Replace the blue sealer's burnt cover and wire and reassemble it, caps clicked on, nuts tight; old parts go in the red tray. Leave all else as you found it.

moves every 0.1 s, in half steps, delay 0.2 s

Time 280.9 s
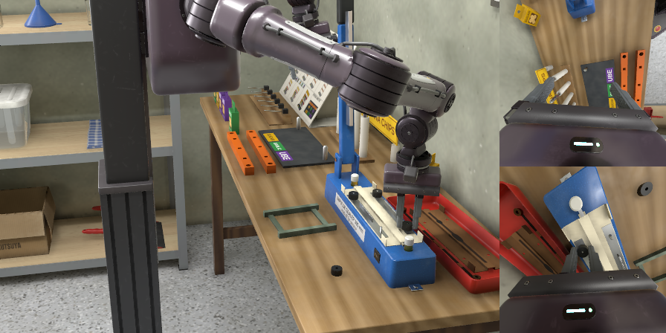C522 R581666563500600500409500541020e546573503 L544617689521598493403521508110e464541727

R496498499500616500500e503498504
R496498499500618500500
R496498499500610500510e500506502
R496498499500568500507
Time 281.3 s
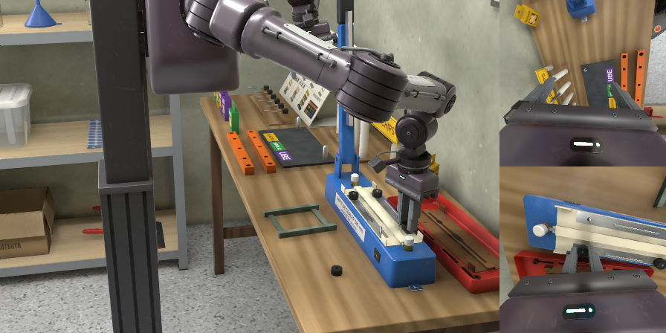C522 R581666563500600500476500597020e545574503 L544617689521598493403522508110e464541727

hold
hold
R500498498500492500500
R500498498500450500500
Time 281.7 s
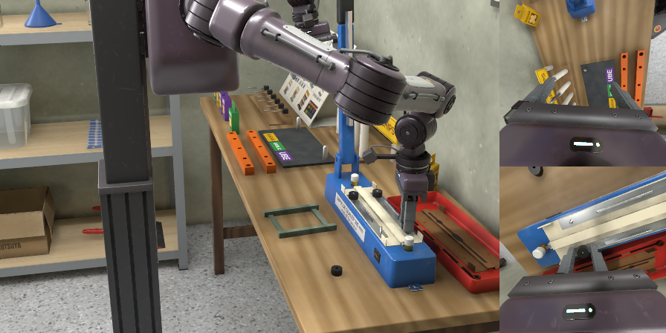C522 R581666563500600500505500600027e545575503 L544617689521598493403522508110e464541727

R498498500500406500500
R498500500500386500500
R498500498500382500500e509482505
R498498498500384500500
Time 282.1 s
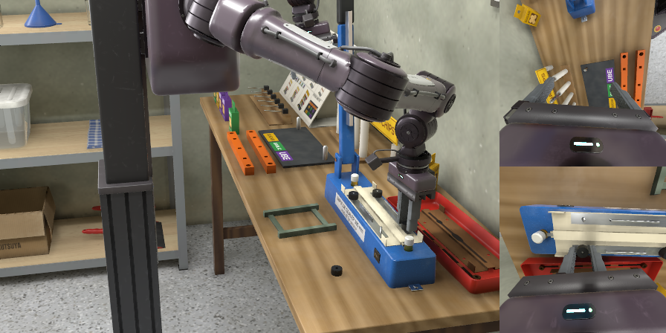C522 R581666563500600500439500579027e546573503 L544617689521598493403521508110e465541727

R498498498500384500500
R498500500500382500500
R498498500500382500500e511478507
R498498498500382500500
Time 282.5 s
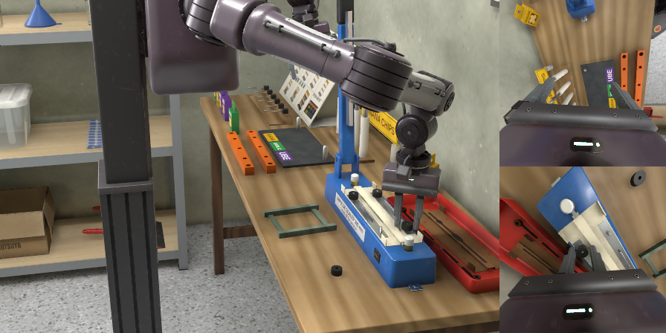C522 R581666563499600500401500513027e547569504 L544617689521598493403522508110e465540727

R498498498500384500500
R498500498500384500500
R498498500502382500500e511476509
R498498500500384500500
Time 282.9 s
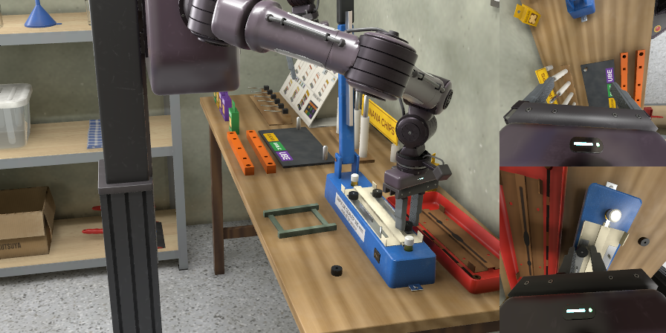C522 R581666563500600499428499430027e549565505 L544617689521598493403522508110e465541727

R498498500500384498500
R498500498500382500500
R498500498500382500500
R498498500500384500500e509476511
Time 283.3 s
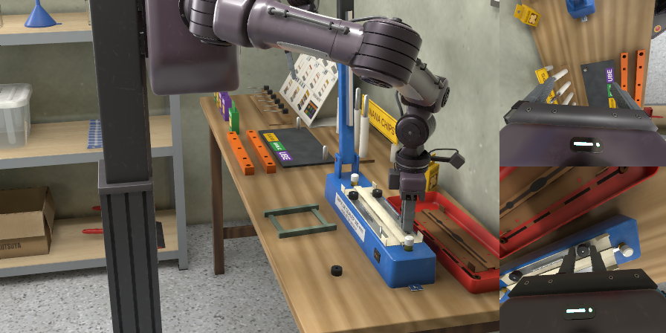C522 R581666563500600499510499401027e551560506 L544617689521598493403522508110e464541727

R498498500502384500500
R500498500502382500500
R498500498500382500500
R498498498500384500500
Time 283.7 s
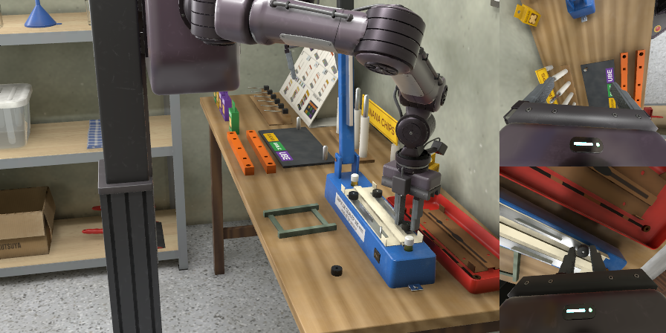C522 R581666563500600500584500446027e552555508 L544617689521598493403522508110e465540727

R498498500500384500500e505490511
R498498500500384500500e502502502 Le506494499
R498500498500390500473
R498500498500432500500
